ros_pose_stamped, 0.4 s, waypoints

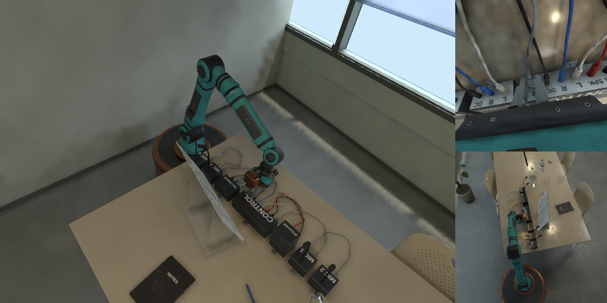R 701 311 791, 30 -40 -87, 81 59 0, 15. Base. Camera 1540 54 1929, -70 10 -71, 7 100 7
pose: {position: {x: 0.7006, y: 0.3111, z: 0.7909}, orientation: {x: 0.436, y: 0.862, z: -0.117, w: 0.232}}
gripper: {position: 0.0147}
base: {forward: 0.0000, left: 0.0000, turn_left: 0.000}

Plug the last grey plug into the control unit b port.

pose: {position: {x: 0.7092, y: 0.2998, z: 0.7897}, orientation: {x: 0.433, y: 0.863, z: -0.115, w: 0.232}}
gripper: {position: 0.0000}
base: {forward: -0.0001, left: 0.0001, turn_left: 0.000}
